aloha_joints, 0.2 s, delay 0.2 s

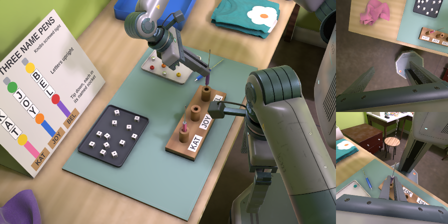R joints 113 26 -128 99 -36 92 45, 437 -176 163, -70 -9 -71, -13 99 0, 12. L joints 131 63 -93 133 127 -101 74, 363 300 332, 0 0 -100, 0 -100 0, 128. Torso joints 625. Base. Camera 513 771 1098, 2 -64 -77, -100 -3 0
[2.286, 1.092, -1.617, 2.318, 2.219, -1.766, 1.285, 1.00, 1.979, 0.450, -2.230, 1.728, -0.632, 1.597, 0.789, 0.10, 0.625, 0.000, 0.000, 0.000]

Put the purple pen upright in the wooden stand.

[2.286, 1.092, -1.617, 2.317, 2.219, -1.766, 1.285, 1.00, 1.905, 0.461, -2.197, 1.724, -0.691, 1.582, 0.811, 0.07, 0.624, 0.000, 0.000, 0.000]
